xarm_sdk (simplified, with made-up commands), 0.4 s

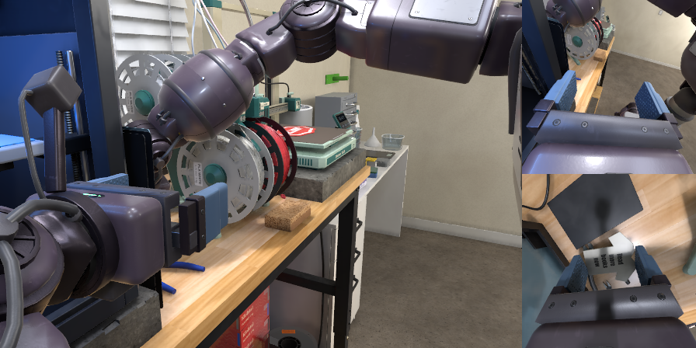R 726 1 979, 42 -15 -90, -34 -94 0, 76. L 428 230 1147, 15 -99 -7, -99 -15 1, 94. Camera 187 483 1270, 47 -84 -28, -88 -48 -1
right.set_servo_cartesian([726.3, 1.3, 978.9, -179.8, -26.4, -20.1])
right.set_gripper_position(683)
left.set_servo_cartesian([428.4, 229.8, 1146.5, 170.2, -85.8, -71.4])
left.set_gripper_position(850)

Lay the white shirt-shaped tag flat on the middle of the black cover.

right.set_servo_cartesian([800.2, -3.2, 965.5, -179.7, -26.8, -20.0])
right.set_gripper_position(578)
left.set_servo_cartesian([428.4, 229.7, 1146.8, 170.1, -85.9, -71.3])
